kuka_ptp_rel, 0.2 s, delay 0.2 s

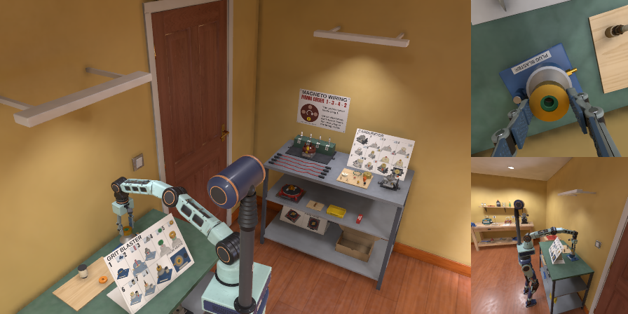R joints 22 69 26 38 -26 75 -172, 711 -167 972, 3 -1 -100, 23 97 0, 56. Torso joints 429. Base. Camera -416 1130 2307, 32 -82 -48, -93 -37 1

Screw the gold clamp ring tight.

PTP_REL {A1 -0.98, A2 -0.08, A3 -2.78, A4 -0.37, A5 2.42, A6 -0.09, A7 17.45}
GRIP(46.7)
